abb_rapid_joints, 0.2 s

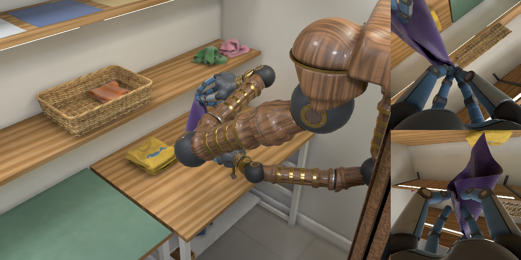R joints 11 -10 -40 94 83 45 -132, 670 -81 266, 96 -27 -5, 23 67 71, 40, tips 0 -30 179, 30 0 179, 0 30 179, -30 0 179. L joints 13 52 -86 109 -11 -114 -3, 708 -42 474, 83 30 -47, -36 93 -3, 0, tips 0 6 181, 13 -5 179, 3 -13 184, -10 -3 181. Torso joints 580. Base. Camera -210 918 1196, 59 -59 -55, -72 -69 -3
T_ROB_R: MoveAbsJ [11.4,-10.0,-40.2,93.7,83.4,44.7,-132.1], vmax, fine, tool0;
T_ROB_R: g_MoveTo 39.8;
T_ROB_R: Set_thumb [0.0,-29.6,179.0];
T_ROB_R: Set_index [29.8,-0.2,178.7];
T_ROB_R: Set_middle [0.3,29.8,179.0];
T_ROB_R: Set_ring [-29.5,-0.3,179.1];
T_ROB_L: MoveAbsJ [12.7,52.3,-85.7,109.0,-11.2,-114.3,-2.5], vmax, fine, tool0;
T_ROB_L: g_MoveTo 0.0;
T_ROB_L: Set_thumb [0.0,6.0,181.4];
T_ROB_L: Set_index [12.6,-4.8,178.6];
T_ROB_L: Set_middle [3.5,-13.4,183.7];
T_ROB_L: Set_ring [-10.0,-2.6,181.1];
Set_torso [580.1];
Set_base [0.0,0.0,0.0];

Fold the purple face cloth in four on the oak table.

T_ROB_R: g_MoveTo 39.4;
T_ROB_R: Set_index [29.9,-0.3,178.7];
T_ROB_R: Set_middle [0.3,29.9,179.0];
T_ROB_R: Set_ring [-29.6,-0.3,179.0];
T_ROB_L: MoveAbsJ [12.6,52.3,-85.7,108.9,-11.2,-114.3,-2.5], vmax, fine, tool0;
T_ROB_L: Set_thumb [0.0,-31.0,154.0];
T_ROB_L: Set_index [-30.6,-0.3,142.1];
T_ROB_L: Set_middle [-0.3,41.3,138.9];
T_ROB_L: Set_ring [37.0,-0.2,138.9];
Set_base [-0.1,0.0,0.0];
